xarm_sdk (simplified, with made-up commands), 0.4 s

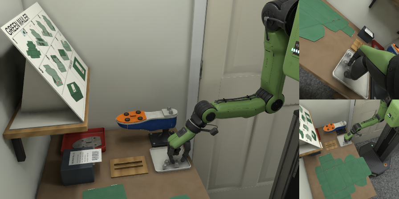R 418 -171 801, 0 0 -100, 100 -5 0, 11, tips 15 28 124, 15 65 125, 6 44 74, -10 40 66. Base. Camera 776 566 1494, -28 -84 -46, -95 31 0
arm.set_servo_cartesian([418.0, -171.0, 801.5, -180.0, 0.0, 87.4])
arm.set_gripper_position(100)
arm.move_thumb(15.5, 28.3, 124.2)
arm.move_index(15.0, 65.5, 125.1)
arm.move_middle(6.3, 43.5, 74.2)
arm.move_ring(-9.7, 40.3, 65.7)
base.move(0.0, 0.0, 0.0)

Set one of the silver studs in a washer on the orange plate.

arm.set_servo_cartesian([418.0, -171.2, 801.6, -180.0, 0.1, 87.3])
arm.set_gripper_position(40)
arm.move_thumb(14.5, 32.2, 124.2)
arm.move_index(16.0, 60.8, 125.2)
arm.move_middle(6.8, 43.6, 73.5)
arm.move_ring(-9.7, 40.7, 65.1)
